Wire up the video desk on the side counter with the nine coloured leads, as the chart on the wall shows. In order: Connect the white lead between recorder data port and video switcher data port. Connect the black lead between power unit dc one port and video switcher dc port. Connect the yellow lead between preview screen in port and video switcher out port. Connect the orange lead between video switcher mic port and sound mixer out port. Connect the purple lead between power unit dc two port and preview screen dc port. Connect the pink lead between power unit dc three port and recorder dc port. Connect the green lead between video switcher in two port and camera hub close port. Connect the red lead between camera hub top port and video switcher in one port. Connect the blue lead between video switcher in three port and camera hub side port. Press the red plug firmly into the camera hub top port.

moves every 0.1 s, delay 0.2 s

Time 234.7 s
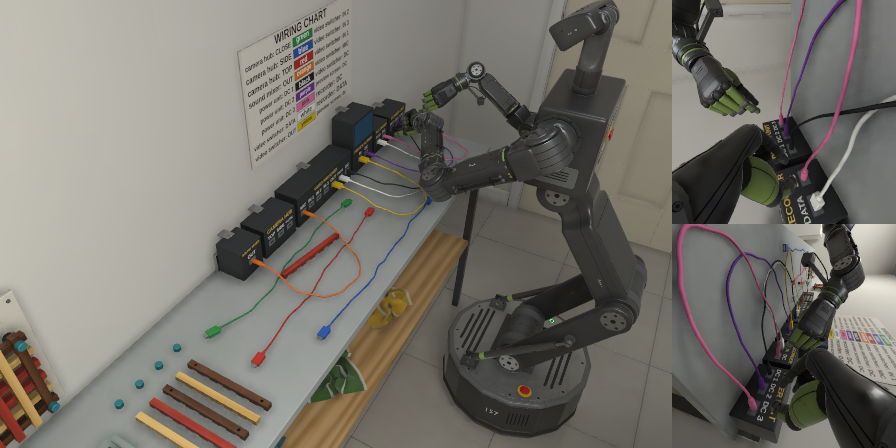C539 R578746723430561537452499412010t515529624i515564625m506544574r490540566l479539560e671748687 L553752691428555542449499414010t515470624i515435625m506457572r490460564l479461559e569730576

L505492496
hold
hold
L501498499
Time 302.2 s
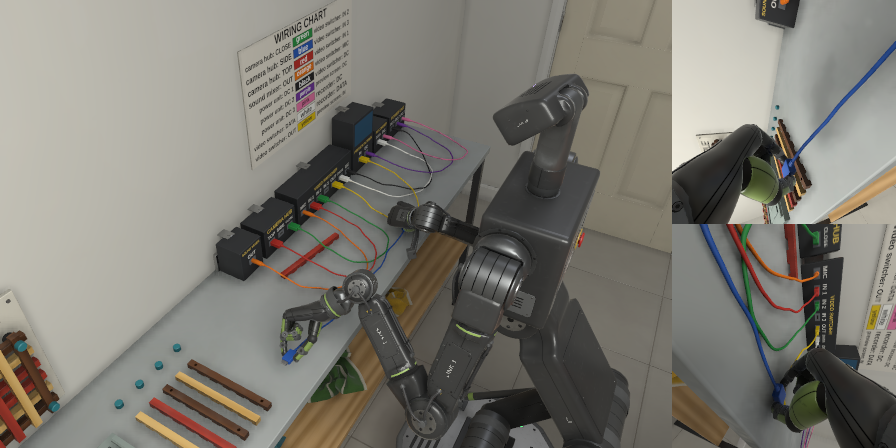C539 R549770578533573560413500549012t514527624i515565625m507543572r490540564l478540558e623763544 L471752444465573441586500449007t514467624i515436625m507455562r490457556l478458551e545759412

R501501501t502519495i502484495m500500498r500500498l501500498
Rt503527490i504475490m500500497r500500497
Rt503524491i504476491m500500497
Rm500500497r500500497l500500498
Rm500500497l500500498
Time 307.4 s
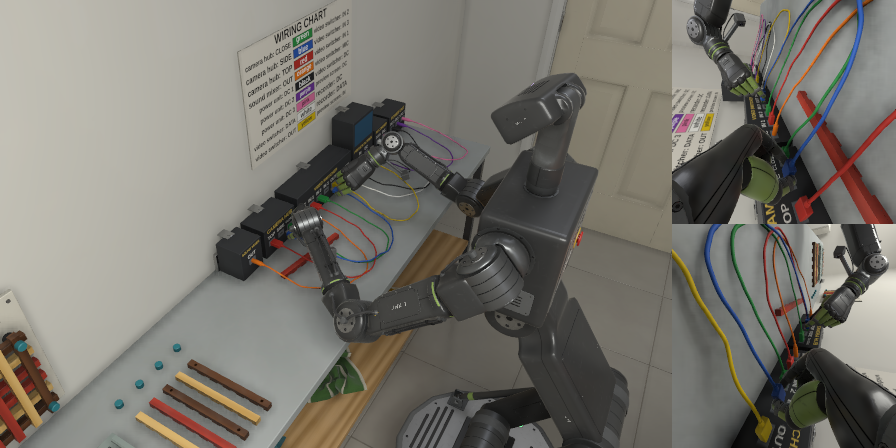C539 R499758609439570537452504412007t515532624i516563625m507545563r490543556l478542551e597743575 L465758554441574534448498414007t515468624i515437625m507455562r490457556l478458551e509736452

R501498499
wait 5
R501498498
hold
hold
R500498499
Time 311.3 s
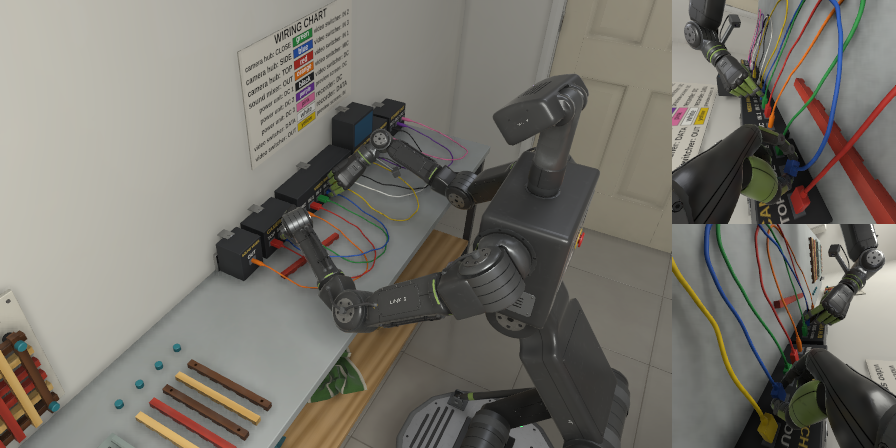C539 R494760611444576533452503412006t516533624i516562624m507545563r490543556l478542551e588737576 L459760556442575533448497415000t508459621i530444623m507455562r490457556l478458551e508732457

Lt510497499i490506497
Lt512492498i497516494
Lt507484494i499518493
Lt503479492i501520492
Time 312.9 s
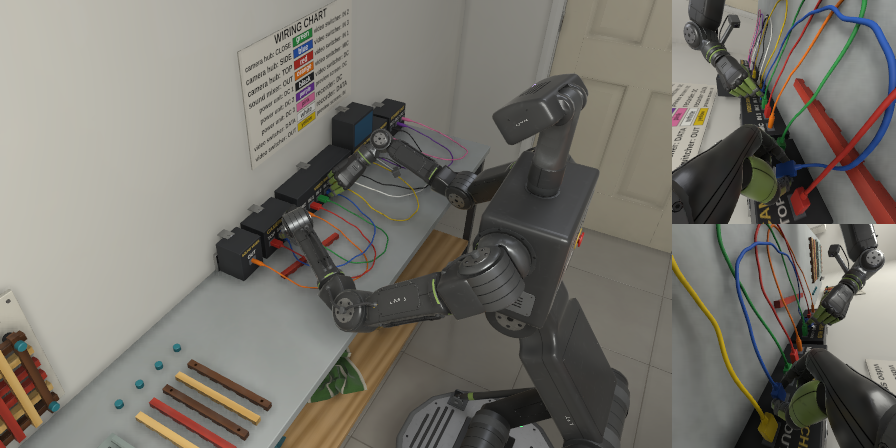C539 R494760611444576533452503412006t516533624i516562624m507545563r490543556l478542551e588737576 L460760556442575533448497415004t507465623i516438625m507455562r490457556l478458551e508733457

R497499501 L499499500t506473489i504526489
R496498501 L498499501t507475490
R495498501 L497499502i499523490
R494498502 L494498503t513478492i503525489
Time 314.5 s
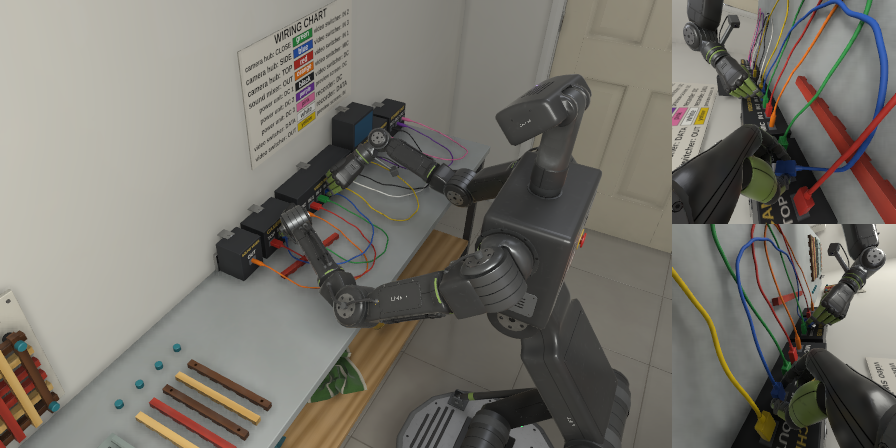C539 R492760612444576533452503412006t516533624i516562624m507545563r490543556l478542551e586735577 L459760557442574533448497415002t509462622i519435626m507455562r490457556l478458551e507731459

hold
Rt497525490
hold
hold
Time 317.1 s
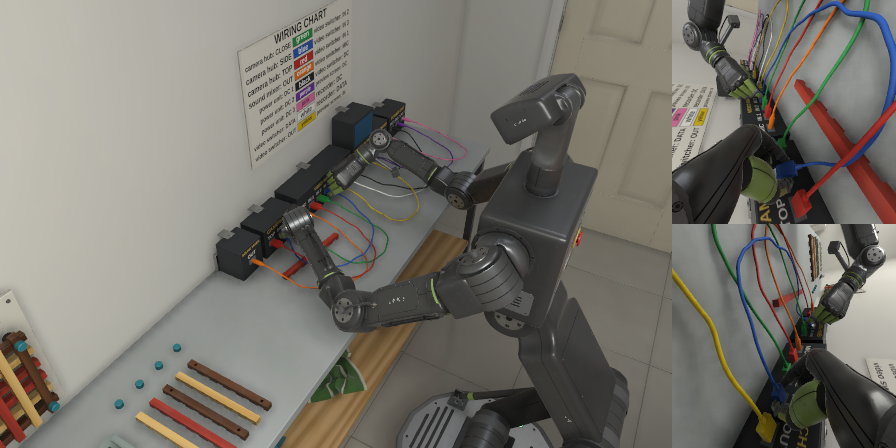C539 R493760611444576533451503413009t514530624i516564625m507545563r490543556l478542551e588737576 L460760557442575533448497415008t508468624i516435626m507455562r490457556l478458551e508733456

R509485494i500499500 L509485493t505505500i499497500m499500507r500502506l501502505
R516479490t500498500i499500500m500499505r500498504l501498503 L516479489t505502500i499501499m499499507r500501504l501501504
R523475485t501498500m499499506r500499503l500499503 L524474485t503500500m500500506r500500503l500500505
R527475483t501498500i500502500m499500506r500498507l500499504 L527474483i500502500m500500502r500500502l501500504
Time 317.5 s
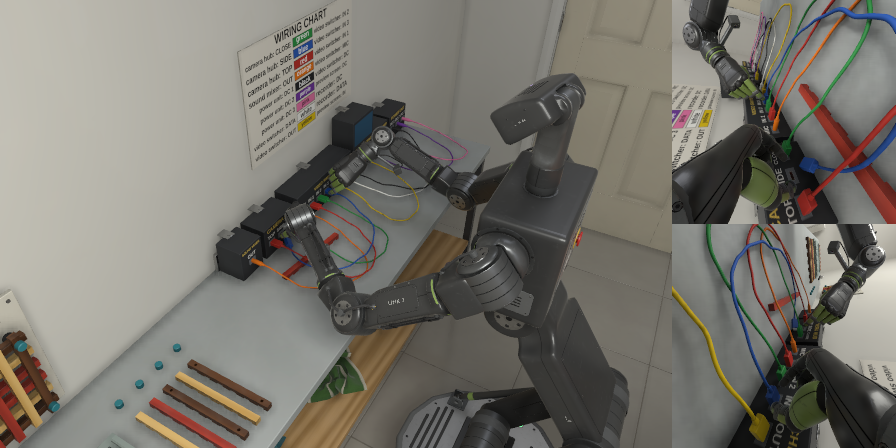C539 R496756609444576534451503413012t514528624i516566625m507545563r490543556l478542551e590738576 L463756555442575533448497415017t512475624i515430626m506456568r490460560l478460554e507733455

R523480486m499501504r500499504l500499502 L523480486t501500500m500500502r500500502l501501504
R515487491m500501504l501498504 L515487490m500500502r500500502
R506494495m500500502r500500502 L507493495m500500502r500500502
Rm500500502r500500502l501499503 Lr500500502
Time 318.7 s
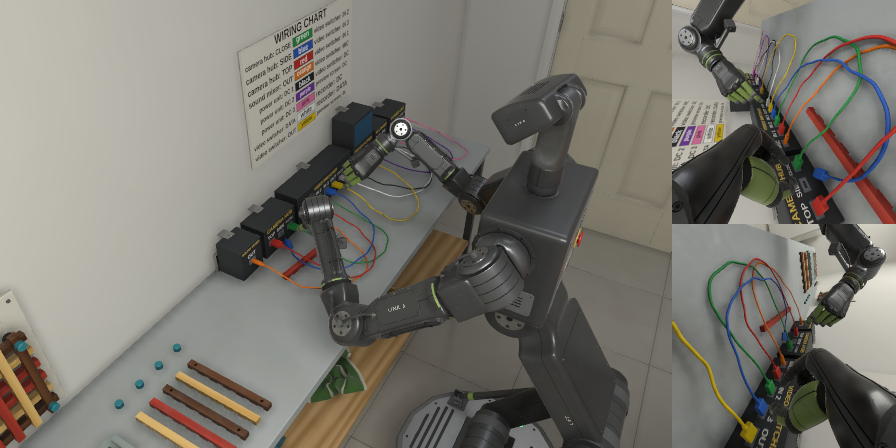C539 R506746603444576534451503413015t515526624i516568625m506544574r490540566l479539560e598742577 L473747549442574534442492419008t515470624i515438625m506456574r490460566l479461560e505733449

L495505505492514507500t500498500i500501500m499500500r500500501l500499500
L495506504492514507500t501491498i501507498m500500498r500500498l500499498
L495506504493514507500t500501500i500498500m500500501r500500501l500500501
L495508503494511506500t499503501i499495501
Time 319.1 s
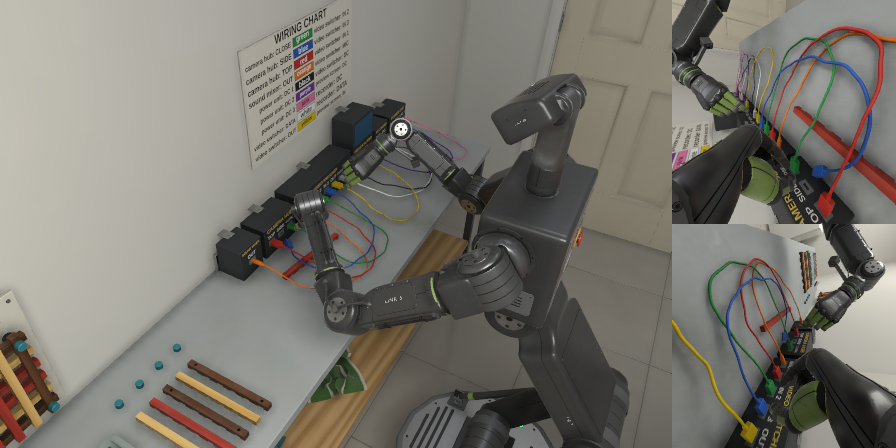C539 R507746603444576534451503413015t515526624i516568625m506543574r490540566l479539560e598742577 L471750552442572537429476434001t515466623i516443624m506456573r490460565l479461559e503727453

L496512502496508504500t499505502
L498515501498504502500
L499515499
L500512498
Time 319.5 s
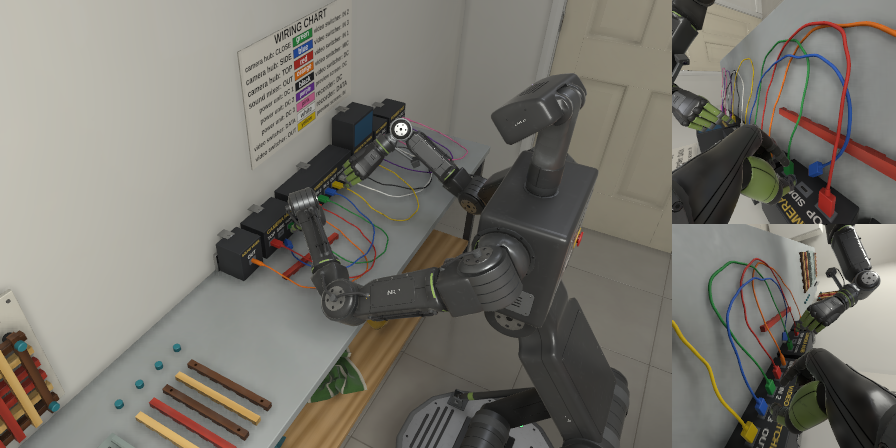C539 R507746603444576534451503413015t515526624i516568625m506543574r490540566l479539560e598742577 L469755554442571540423467445006t515468625i515439625m506456574r490460566l478461559e503725456

L500508498500501500500
hold
hold
L500499499
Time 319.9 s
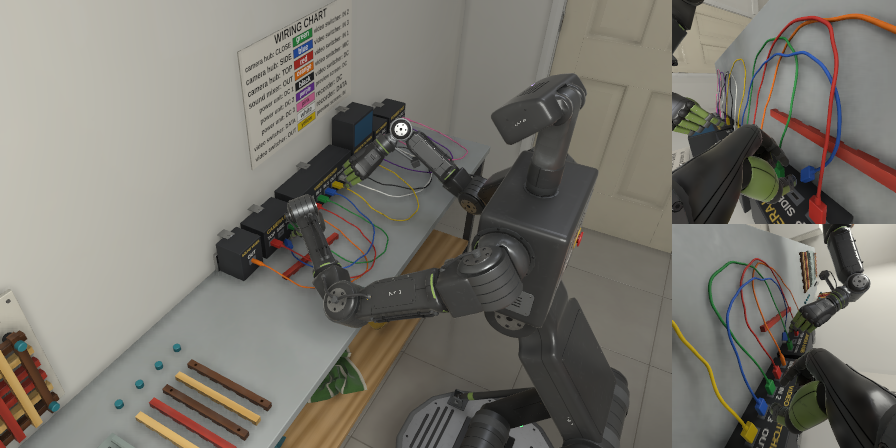C539 R507746603444576534451503413015t515526624i516568625m506543574r490540566l479539560e598742577 L468759553442571540422467446006t515468625i515438625m506456574r490460566l478461559e503727456

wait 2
L501501499500499500500
L500503499
L499504498
L499504497
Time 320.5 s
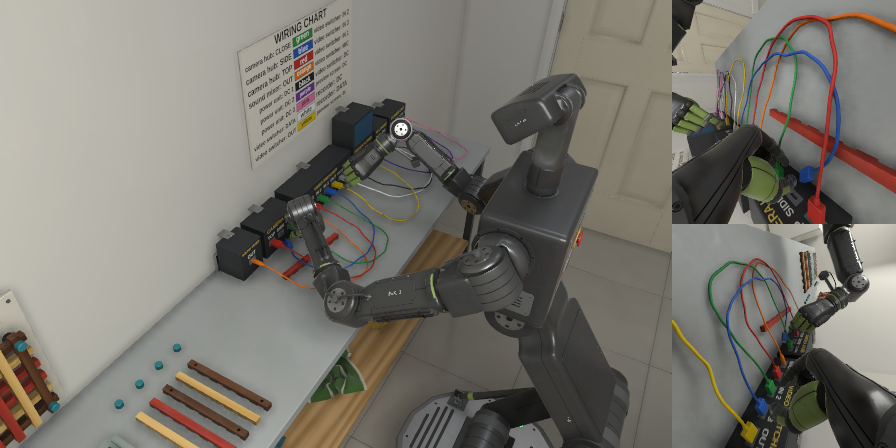C539 R507746603444576534451503413015t515526624i516568625m506543574r490540566l479539560e598742577 L468760554442571540423467446006t515468625i515438625m506456574r490460566l478461559e504727456

L498504497
L498504497
L498503497
L497503497
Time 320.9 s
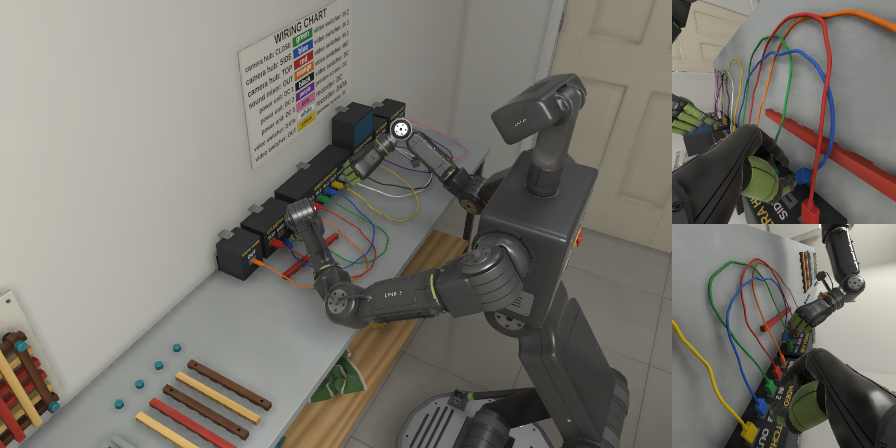C539 R507746603444576534451503413015t515526624i516568625m506543574r490540566l479539560e598742577 L467762553442571539423467446006t515468625i515438625m506456574r490460566l478461559e504728456

L497503497
L498503497501500500500
L498503497
L498503497
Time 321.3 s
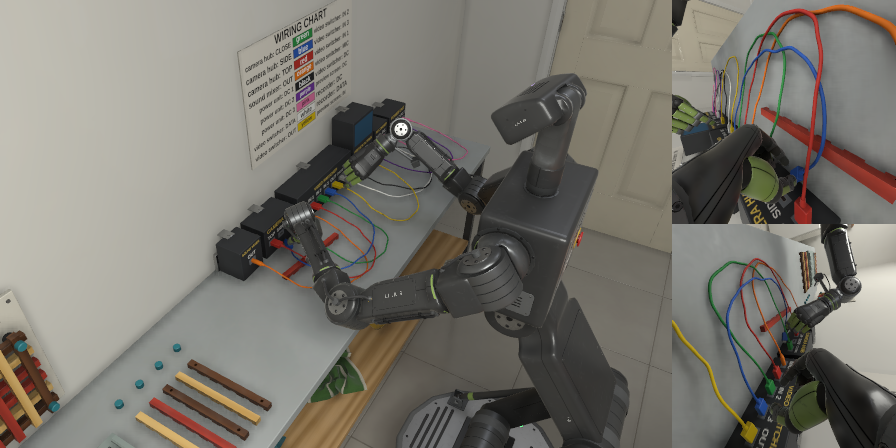C539 R507746603444576534451503413015t515526624i516568625m506543574r490540566l479539560e598742577 L466764552442571540423467446006t515468625i515438625m506456574r490460566l478461559e504728455

L498504497
L498504497
L498504498
L498503498
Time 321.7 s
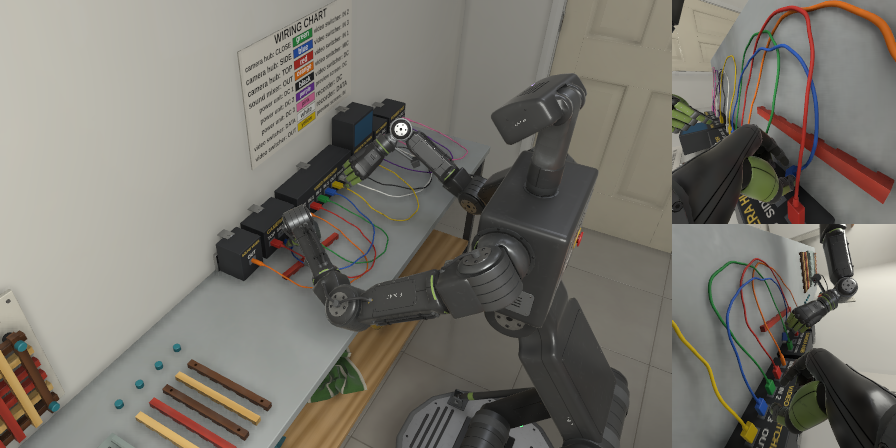C539 R507746603444576534451503413015t515526624i516568625m506543574r490540566l479539560e598742577 L465766552442571540423468445006t515468625i515438625m506456574r490460566l478461559e504729455

L499503498
L499503497
L499502498
hold
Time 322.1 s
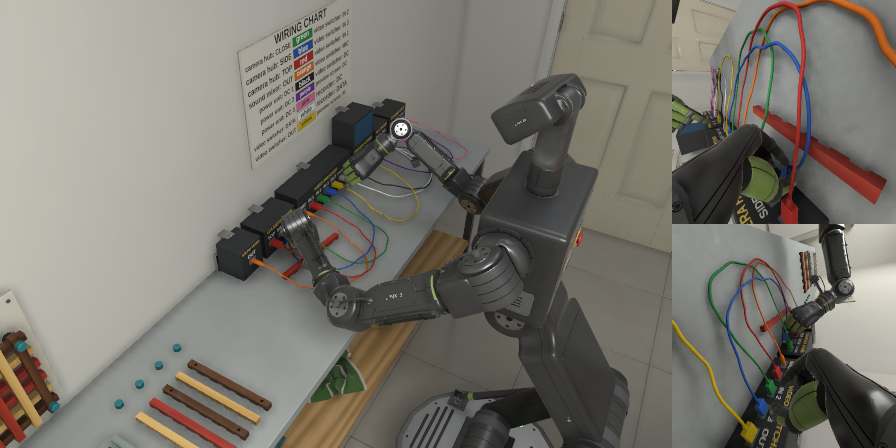C539 R507746603444576534451503413015t515526624i516568625m506543574r490540566l479539560e598742577 L464768551442571540423468445006t515468625i515438625m506456574r490460566l478461559e505729455

Lt501501499
hold
hold
hold
hold
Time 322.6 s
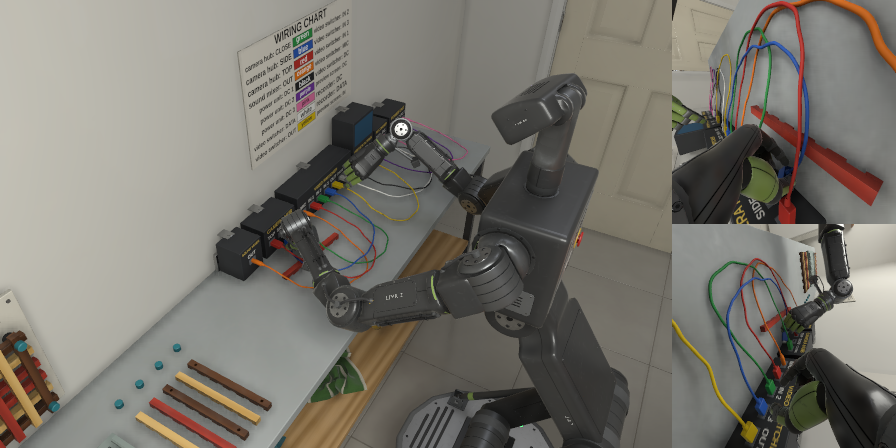C539 R507746603444576534451503413015t515526624i516568625m506543574r490540566l479539560e598742577 L464769551442571540423467445005t515467624i515438625m506456574r490460566l478461559e505729455

L500500498t500498501i500503501
hold
Li500504500
Lt501496500i501507499
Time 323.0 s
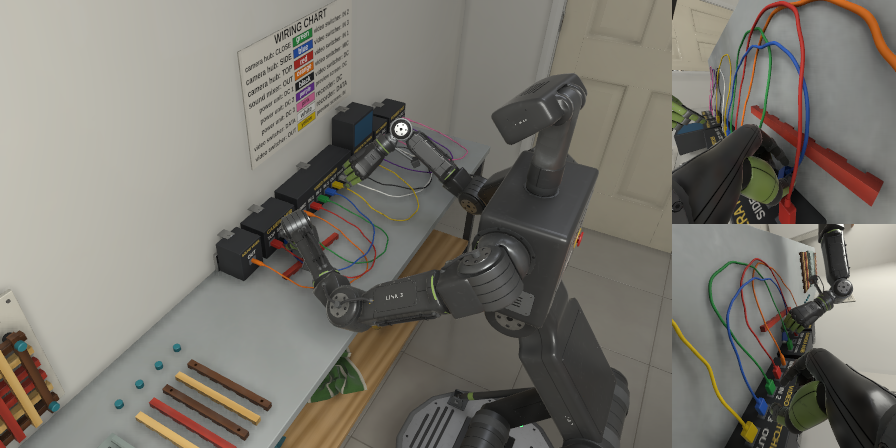C539 R507746603444576534451503413015t515526624i516568625m506543574r490540566l479539560e598742577 L464769551442571540423467445005t515467624i515439625m506456574r490460566l478461559e505729455

Lt501496500i501507500
Lt500495500i500501500
Lt501495499i501506498
Lt501487496i502515494m500500498r500499498l501500498
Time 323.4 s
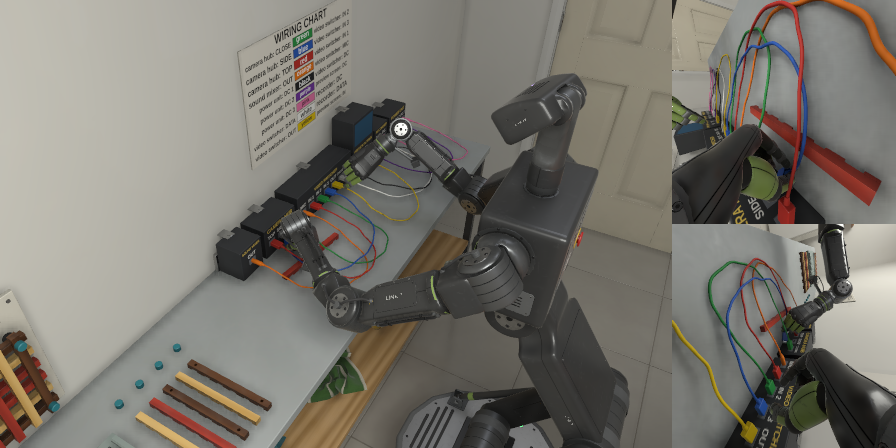C539 R507746603444576534451503413015t515526624i516568625m506543574r490540566l479539560e598742577 L464769551442571540423467445000t515464625i516443627m506456574r490460566l478461559e505729455

Lt502479492i504522491m500500497r500500497
Lt502482494i503516493m500500497l501500497
Lt501488496i502511496m500500497r500500497l501500497
Lt501489497m500500497r500500497
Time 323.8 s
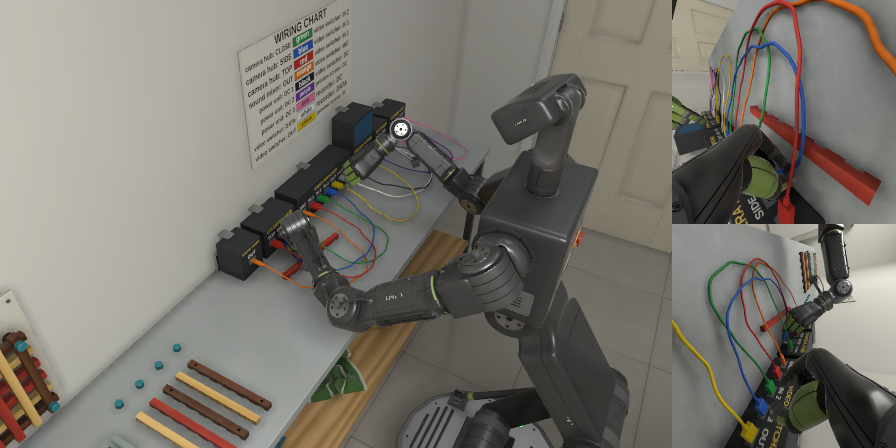C539 R507746603444576534451503413015t515526624i516568625m506543574r490540566l479539560e598742577 L464769551442571540423467445000t515462625i516446626m506456572r490460564l479461558e505730455

Lm500500497l500500498
L501498499500499500500m500500497r500500497l500500498
L502498500501498499500m500500497l500500498
L504496500502496498500m500500497r500499497l500499498
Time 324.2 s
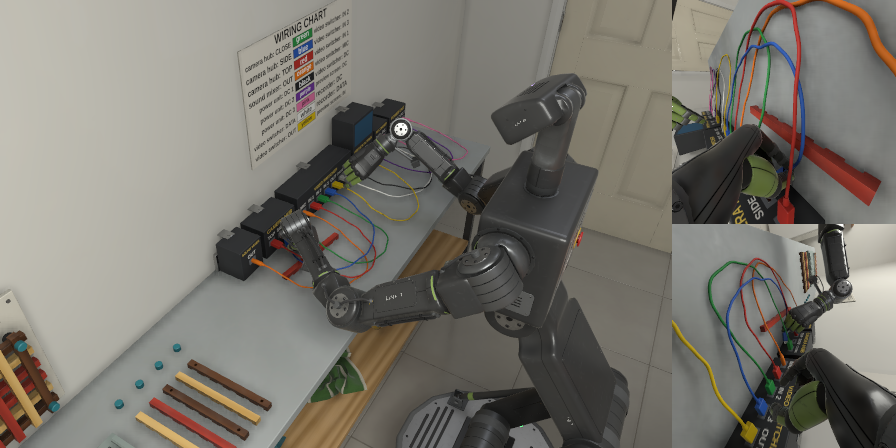C539 R507746603444576534451503413015t515526624i516568625m506543574r490540566l479539560e598742577 L464769551442571540423468445000t515461624i516444627m506456568r490460561l479461555e505730455

L506494501503493496500m500500497l500499498
L507492500504490495500m500500497
L508490500505489495500m500499498r500499499l500499499
L508487500506488495500l500499499
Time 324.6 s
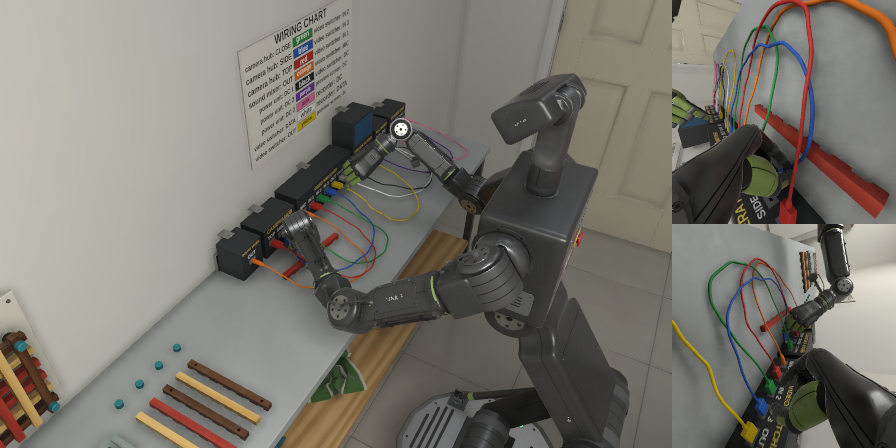C539 R507746603444576534451503413015t515526624i516568625m506543574r490540566l479539560e598742577 L465768551442572537426473438000t515461624i516444627m506456565r490459558l479460552e506731454

L508484499506486495500r499499499
L508481497506485495500r499499499l500499499
L508477496507485495500
L508474493508485495500
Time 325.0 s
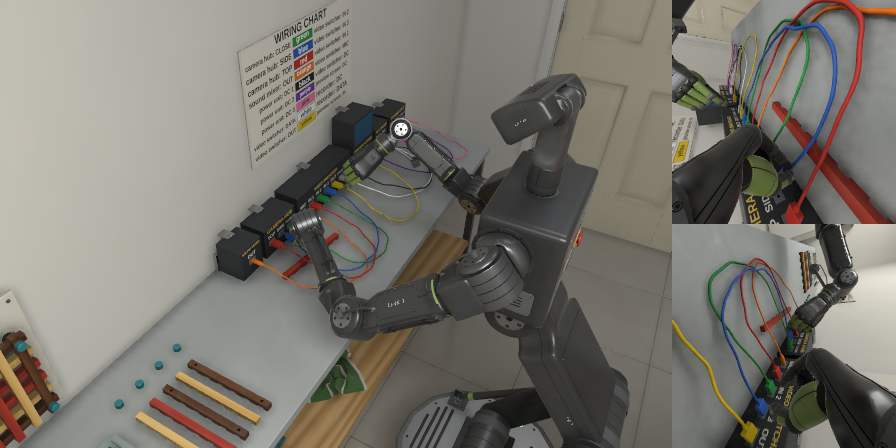C539 R507746603444576534451503413015t515526624i516568625m506543574r490540566l479539560e598742577 L469762551441574532439484423000t515461624i516444627m506455563r490458557l478459551e507734451

L508472490508484496500
L507477485506483497500
L505482479505482498500t501488496i502516495r500499500
L503490473504482499500t501486495i503518493
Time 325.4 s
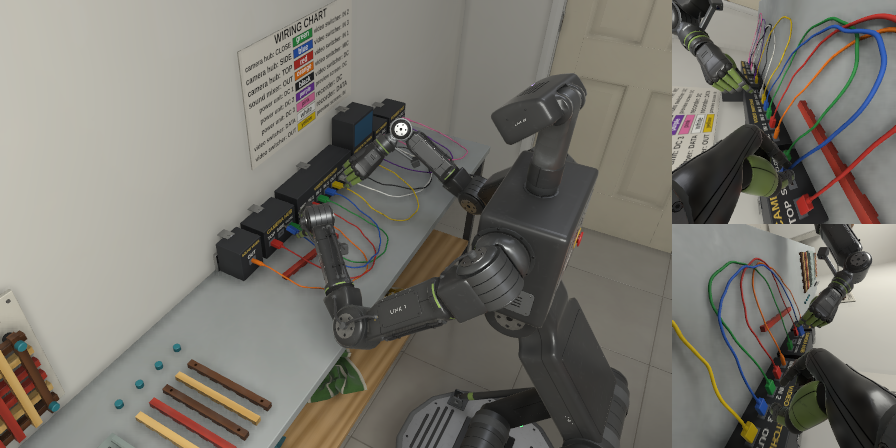C539 R507746603444576534451503413015t515526624i516568625m506543574r490540566l479539560e598742577 L472751548439575526458497409000t515461624i516444627m506455563r490458556l478458551e509738447

L502495468504482499500t502484494i504520492e514516485
L502497466503482500500t502481493i504522491
L501497465502481500500t502480492i504524490
L501497466503481500500t503479492i505525490
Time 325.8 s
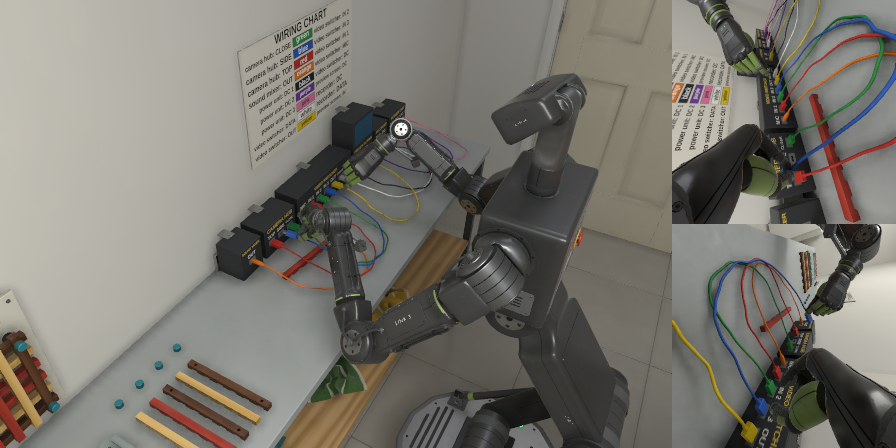C539 R507746603444576534451503413015t515526624i516568625m506543574r490540566l479539560e598742577 L473747535435575514484504401000t515460624i516445627m506455563r490457556l478458551e515745440

L501498466503481500500
L501499466502482500500t501484495i502519493
L501502467502482500500t501490497i502512496m500501501r500500501l501501501
L499507469502481501500t501491497i502511496m500501503r500501503l501501503
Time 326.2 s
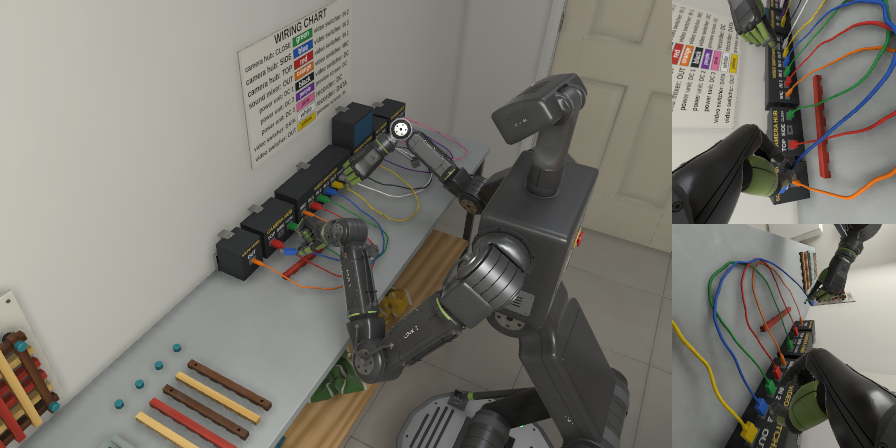C539 R507746603444576534451503413015t515526624i516568625m506543574r490540566l479539560e598742577 L473746520433575498513509401000t515461625i516446626m506455563r490457556l478458551e521750434

L498512470502481501500t501490497m500501504r500501504
L498515470502481501500m500500504r500501503l500501503
L498516471502481502500
L498516471502482502500
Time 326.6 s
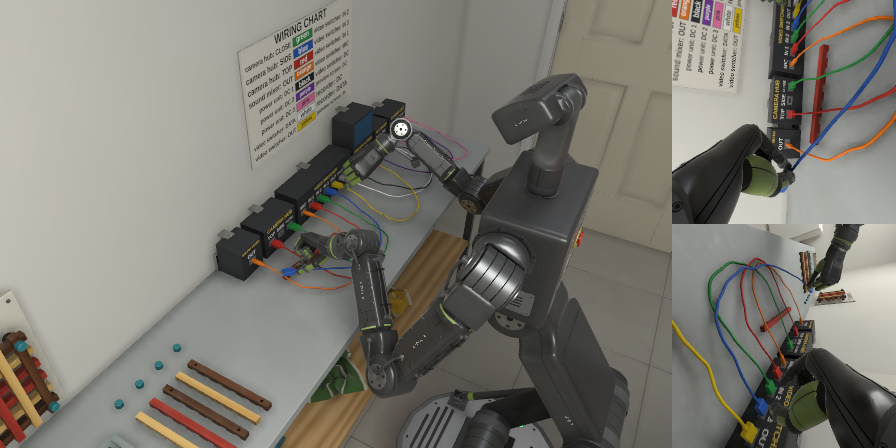C539 R507746603444576534451503413015t515526624i516568625m506543574r490540566l479539560e598742577 L473749507435574485537513408000t515462625i516447626m506456566r490458559l479459553e526754430

L497516471502482502500
L497516472502482502500r500500501l501500501
L497515474502483502500l501500500
L498511481501488501500m500500499r500500499
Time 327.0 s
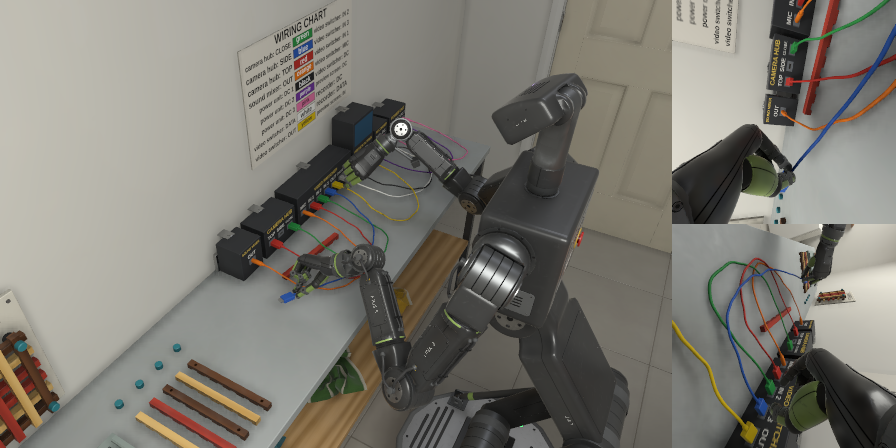C539 R507746603444576534451503413015t515526624i516568625m506543574r490540566l479539560e598742577 L471757492440574468563518424000t515463625i516448626m506456568r490458560l478460555e537759425

L500507488501492500500l500499499
L500503493r500500498
Lm500500499l500499499
hold
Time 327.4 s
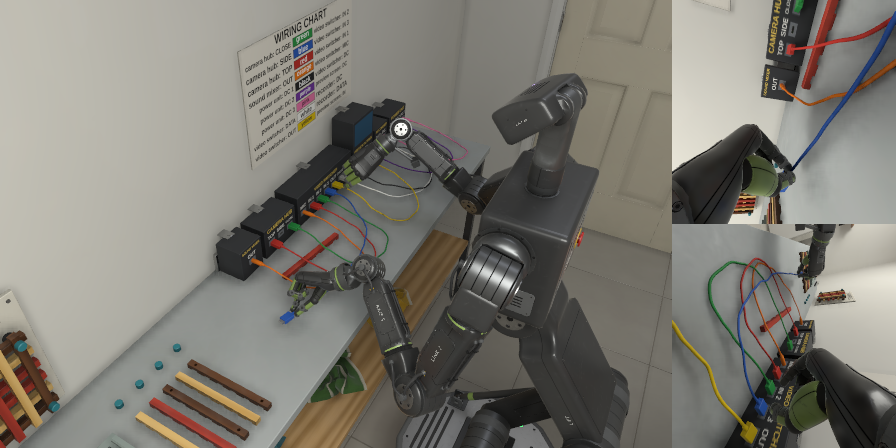C539 R507746603444576534451503413015t515526624i516568625m506543574r490540566l479539560e598742577 L471762485446574461574521436000t515463625i516448626m506456567r490458560l479460554e541760424

Lm500500499
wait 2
L501502500499500500500
L501505501498499499500
L501509501497499497500
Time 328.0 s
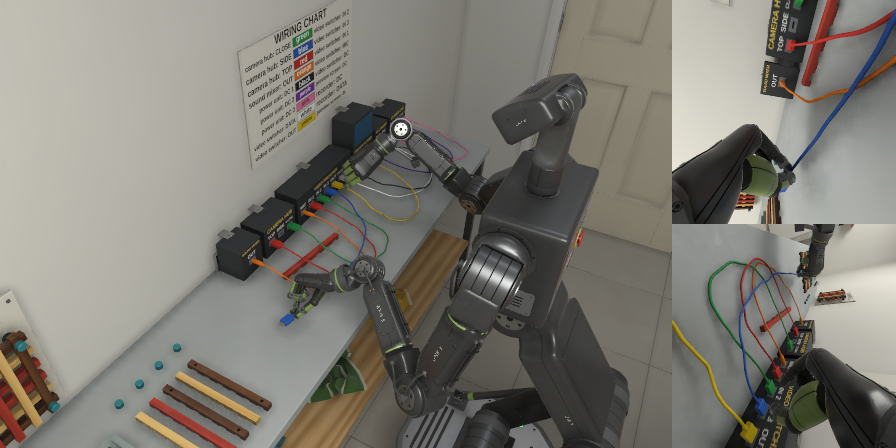C539 R507746603444576534451503413015t515526624i516568625m506543574r490540566l479539560e598742577 L470762485446574460574520436000t515463625i516448626m506456566r490458559l478459554e541760424

L500511502497499496500
L500510502497499495500
L501509501496499495500
L501506500497499496500
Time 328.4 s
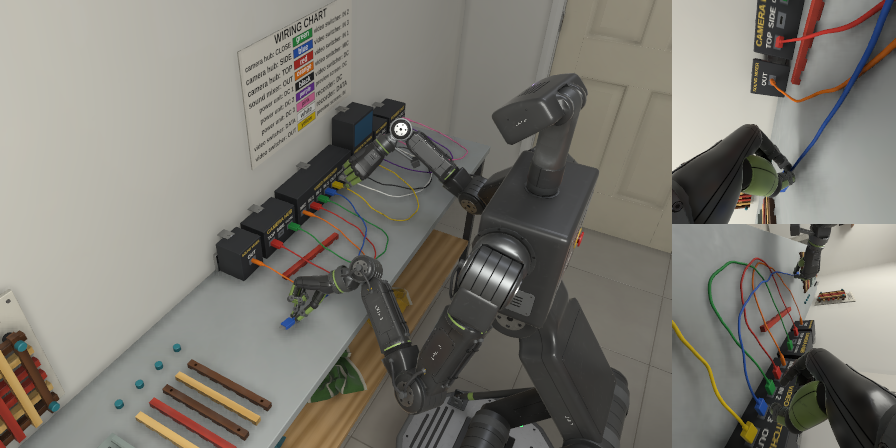C539 R507746603444576534451503413015t515526624i516568625m506543574r490540566l479539560e598742577 L470767486450574456576514437000t515463625i516448626m506456566r490458559l478459554e540760426

L500504500498499497500
hold
hold
hold
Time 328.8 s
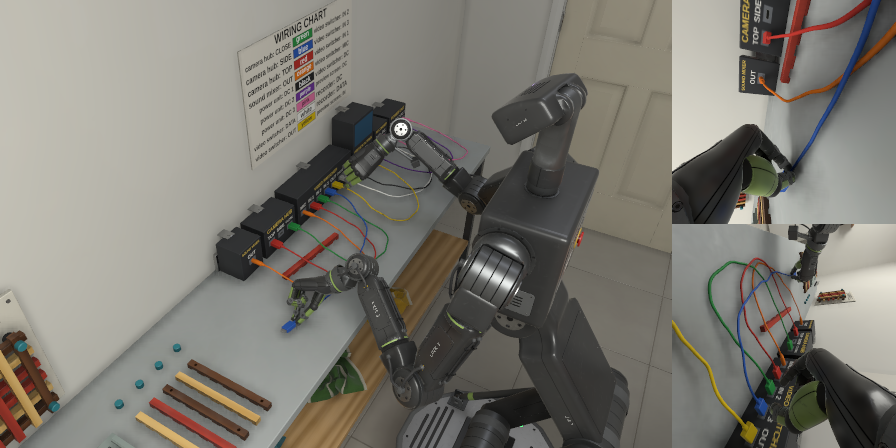C539 R507746603444576534451503413015t515526624i516568625m506543574r490540566l479539560e598742577 L470769486455575452578507438000t515463625i516448626m506456566r490458559l478459554e540760429

Lt501494498i501504499m500500502r500500501l501501501
Lt500504499i499493500m500501505r500500502l501502503
Lt500511499i499487500m500500506r500503504l500501503
Lt500512499i498484499m500500506r500503504
Lt501512499i499488499m500500502r500502503l500500502
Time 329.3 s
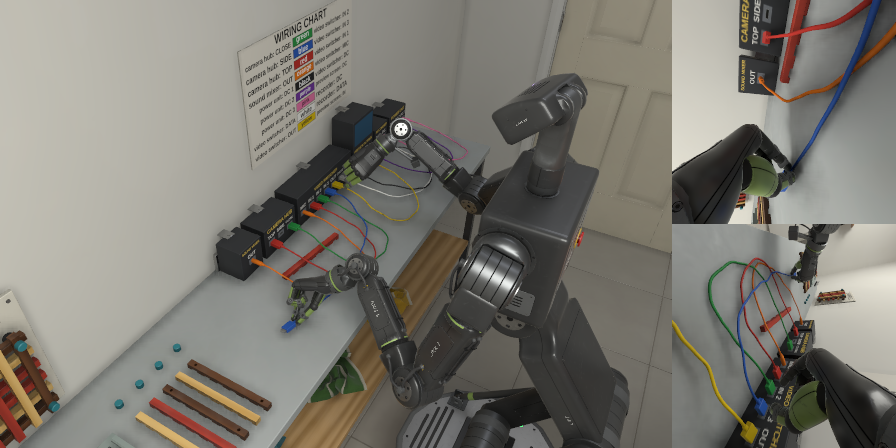C539 R507746603444576534451503413015t515526624i516568625m506543574r490540566l479539560e598742577 L470769486455575452578507438000t515463625i516446626m506456568r490459560l479460555e540760429

Lt501509500m500500502r500500502
Li500499500l500500502
Lr500499501l500500502
Lr500499501
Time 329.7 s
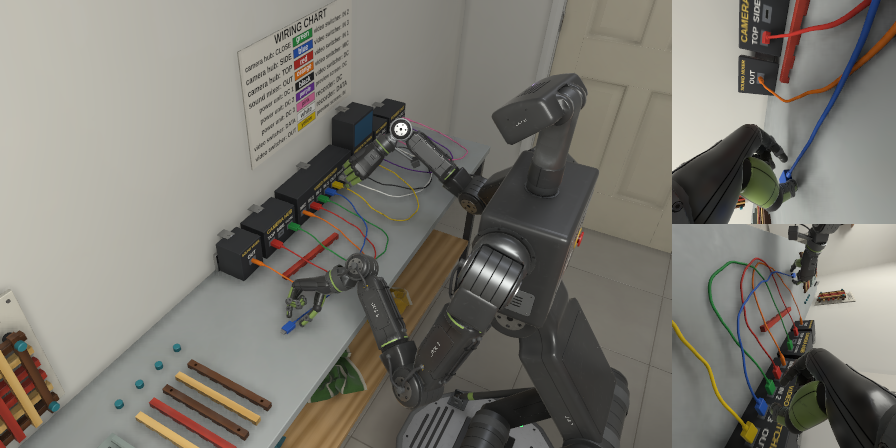C539 R507746603444576534451503413015t515526624i516568625m506543574r490540566l479539560e598742577 L470769486455575452578507438016t514475624i515432625m507456573r490461564l478461558e540760429

Lr500499501
L501496499t502500500
L500492499t502499501
L498487497500499499500t501497500
L497485494500499497500t500497500
